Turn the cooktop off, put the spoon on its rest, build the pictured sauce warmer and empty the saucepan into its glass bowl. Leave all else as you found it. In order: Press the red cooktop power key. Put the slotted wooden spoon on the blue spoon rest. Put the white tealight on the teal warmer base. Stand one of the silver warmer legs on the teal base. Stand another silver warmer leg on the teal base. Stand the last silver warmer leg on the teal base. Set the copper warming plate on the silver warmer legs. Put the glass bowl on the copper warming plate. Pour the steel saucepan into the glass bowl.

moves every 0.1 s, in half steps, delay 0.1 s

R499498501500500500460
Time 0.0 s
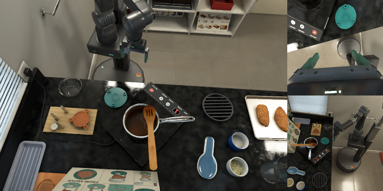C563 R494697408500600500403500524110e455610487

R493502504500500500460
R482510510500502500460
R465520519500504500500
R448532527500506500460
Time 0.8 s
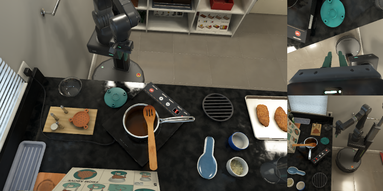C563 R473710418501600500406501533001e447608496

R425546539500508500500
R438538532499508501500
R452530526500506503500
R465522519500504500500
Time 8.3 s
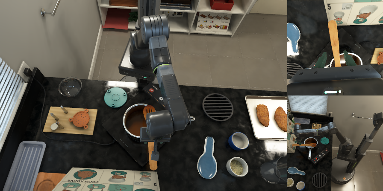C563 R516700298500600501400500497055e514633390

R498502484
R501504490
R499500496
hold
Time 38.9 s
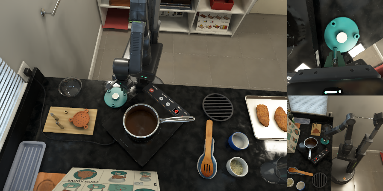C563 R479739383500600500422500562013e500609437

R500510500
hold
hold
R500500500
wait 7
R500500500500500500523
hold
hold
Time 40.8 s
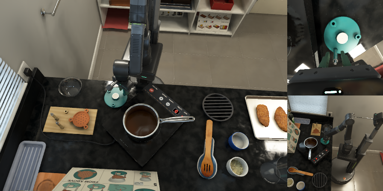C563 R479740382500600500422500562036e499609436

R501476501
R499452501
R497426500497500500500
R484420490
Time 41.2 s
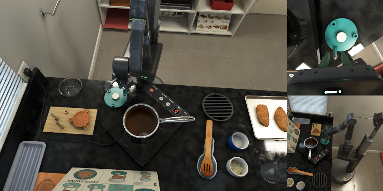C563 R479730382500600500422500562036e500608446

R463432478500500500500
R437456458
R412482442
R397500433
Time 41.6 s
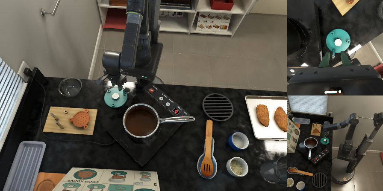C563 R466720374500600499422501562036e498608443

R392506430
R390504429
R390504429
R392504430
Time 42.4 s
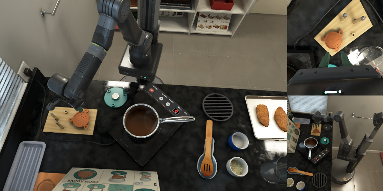C563 R417722343501600500422501562036e472625407

R416504446
R433502457
R450504468
R466504478
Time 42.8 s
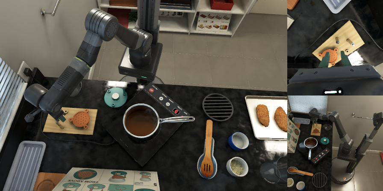C563 R401723333501600500422500562036e462635398

R477504483
R487504490
R493506496
R497504500
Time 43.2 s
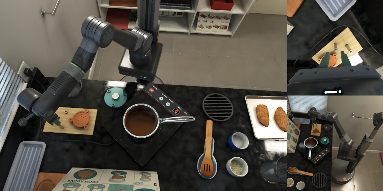C563 R397724331500600500422500562036e459639395

hold
hold
R503500500
R501512501
R500524503
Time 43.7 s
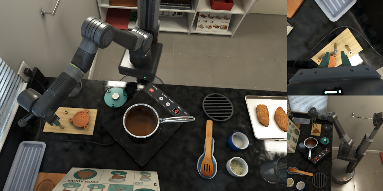C563 R397726331500600500422500562036e459639395

R500540503
R500550503
R501546501
R501534501
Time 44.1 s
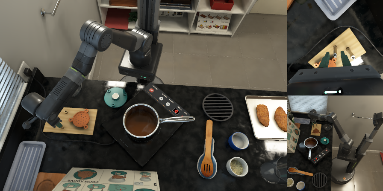C563 R397736331500600500422500562036e457642393

R501524501
R503518503
R501512501
R503508500
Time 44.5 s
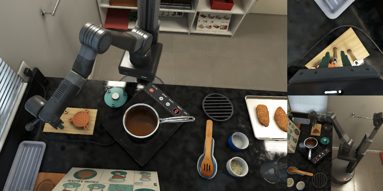C563 R396740331500600500422500562036e456644391

hold
R503500503
hold
hold
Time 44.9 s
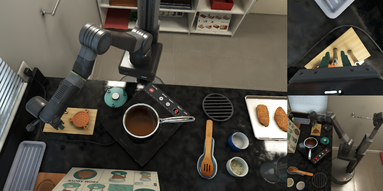C563 R397741331500600500422500562036e456644391

R501496501500500500464
hold
R503498500
hold
hold
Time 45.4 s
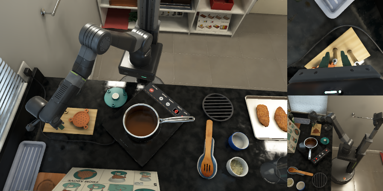C563 R397741331500600500422500562036e456644391

hold
hold
hold
R501496501
R501484501
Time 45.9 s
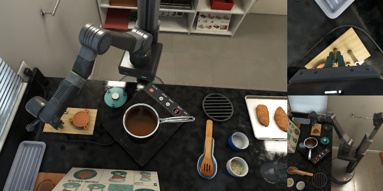C563 R397741331500600500422500562013e456644391

R503466503
R510442510
R520428520
R541430538
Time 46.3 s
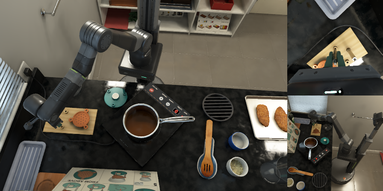C563 R398732332500600500422500562013e459639395

R563444559
R579458574
R587468582
R590478585
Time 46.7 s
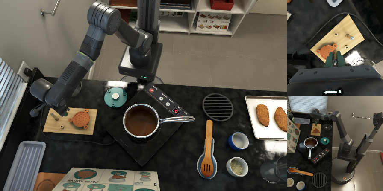C563 R412721345500600499422500562013e471623410

R591486587
R591498587
R591508587
R589518584
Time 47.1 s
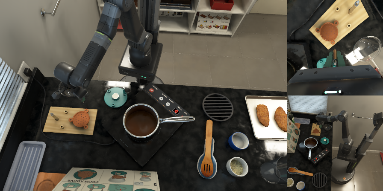C563 R432720364500600499422500562013e485613427

R582526580
R570530569
R559528557
R544524543
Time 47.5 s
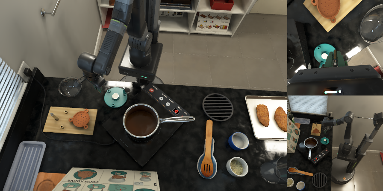C563 R449726380500600499422500562013e493609439

R531520531501500501500
R520516520
R513514513
R507512507
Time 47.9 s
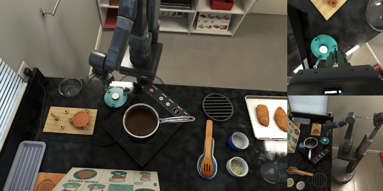C563 R455730386499600500422499562013e494609441

R504510504
hold
hold
hold
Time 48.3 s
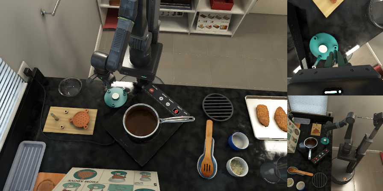C563 R456732386499600500422499562013e494609440

hold
R500500500
R499500499
hold
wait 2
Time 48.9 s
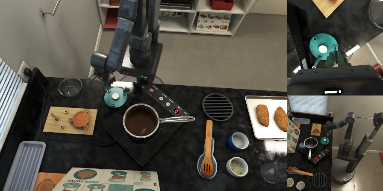C563 R455732386499600500422499562013e494609440

R499512501499500499500
R499522501
R499526501
R501524501
R501520501
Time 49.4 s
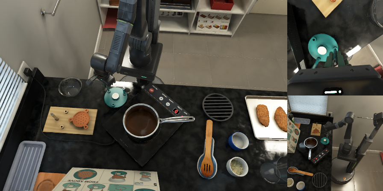C563 R455737386500600500422500562013e492610436

R501516501
R500514500
R500510500
hold
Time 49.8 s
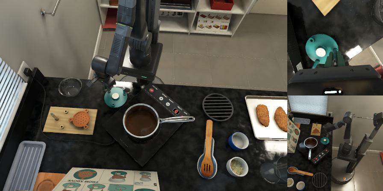C563 R455740386500600500422500562013e491610433

hold
R500500500
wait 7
R500500500500500500523
hold
hold
hold
hold
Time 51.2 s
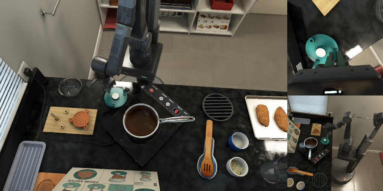C563 R455740386500600500422500562019e491611433

hold
R501496501
R501486501
R501468501
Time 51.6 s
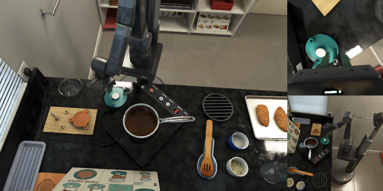C563 R455740386500600500422500562036e491610434

R500440500
R494420497
R474424486
R453444471
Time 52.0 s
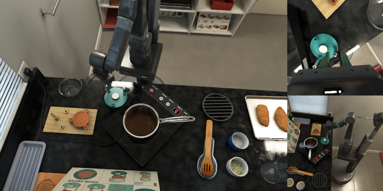C563 R454726386500600499422500562036e495608444

R427472451
R407492437
R397504430
R395506430
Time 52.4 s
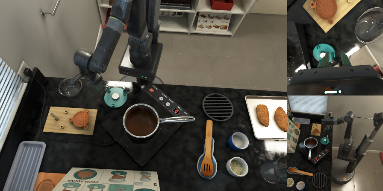C563 R437721374500600500422500562036e485612431

R395506430
R395506430
R395506430
R399504435
